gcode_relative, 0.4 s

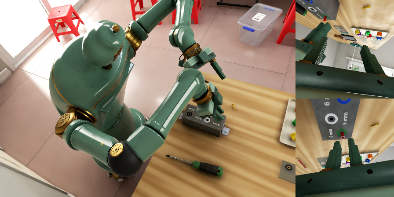R 676 -14 89, 46 11 -88, -17 99 3, 16. L 632 88 137, 71 -46 -53, 52 85 -4, 70. Camera 712 -437 781, -37 48 -79, 91 37 -19

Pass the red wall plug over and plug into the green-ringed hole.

T1 G91 G1 X-0.1 Y-0.4 Z0.3 A0.0 B0.1 C0.0 S0.1
T2 G91 G1 X0.0 Y0.2 Z0.0
